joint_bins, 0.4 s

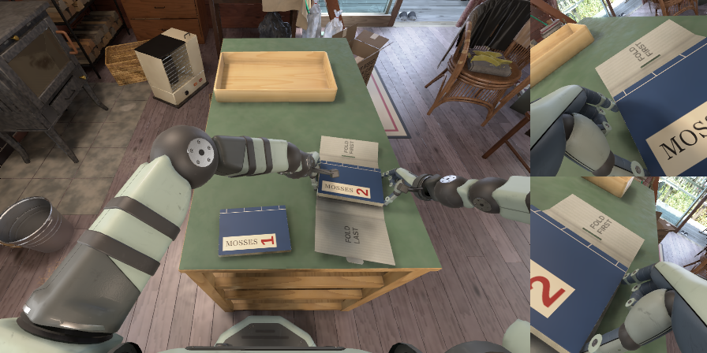R joints 124 58 11 101 -1 6 -36, 520 -353 850, 7 37 -93, 98 -20 0, 61, tips 14 -10 103, 14 89 104, 5 37 63, -8 34 56. L joints 100 -16 42 65 21 8 0, 573 -163 851, -5 -36 -93, -99 17 -1, 56, tips 9 9 102, 13 -82 105, 5 -37 63, -9 -33 55. Torso joints 734. Base. Head 0 54. Camera 128 -3 1458, 58 0 -81, 0 -100 0

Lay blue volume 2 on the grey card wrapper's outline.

122 127 129 120 122 120 123 190 123 128 128 128 127 128 128 128 128 128 128 128 122 129 137 125 138 133 123 162 125 127 127 128 129 129 128 128 128 128 128 128 128 128 128 128 128 128
